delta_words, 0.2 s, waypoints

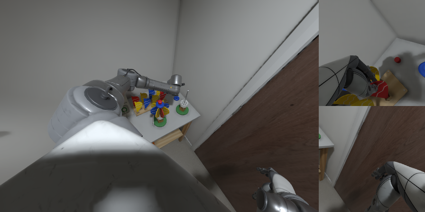R 436 583 3, 0 100 0, 69 0 73, 104, tips 9 -10 133, 25 112 135, 7 113 135, -11 113 131. L 42 701 663, -22 97 -11, 40 -1 -92, 0, tips 17 -43 134, 25 -60 134, 7 -59 133, -11 -43 71. Base. Head 43 54. Camera 1603, 0 81 59, 100 0 0

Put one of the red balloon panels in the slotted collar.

R right 0 tipaway 0 L up 1t503486495i499506497m499506497r500500499 B500500500 E499500
